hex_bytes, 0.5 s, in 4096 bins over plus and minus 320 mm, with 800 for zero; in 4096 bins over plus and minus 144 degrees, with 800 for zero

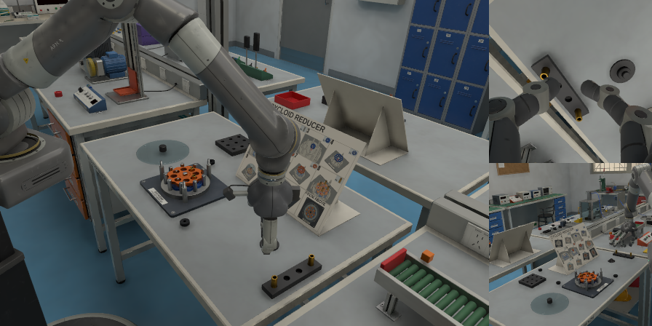R 63 594 702, -1 100 6, -3 -6 100, 25, tips 0 -25 175, 30 125 157, 0 23 178, -30 124 157. Base. Camera 722, 1 48 87, 100 -2 0

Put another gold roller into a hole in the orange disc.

78A7108E78007FC82BD66800800800800800800800800800800800800800800800
